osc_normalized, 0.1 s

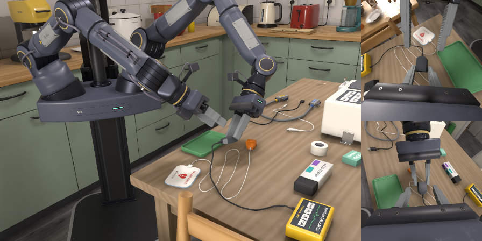R 526 333 116, 7 74 -67, 91 22 34, 58. L 530 385 72, 40 -56 -72, -92 -22 -34, 32. Camera 1335 79 474, -91 17 -38, 20 98 -5

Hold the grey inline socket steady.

[0.003, 0.011, -0.030, 0.000, 0.000, 0.000, -0.05, 0.000, 0.000, 0.000, 0.000, 0.000, 0.000, 0.99]
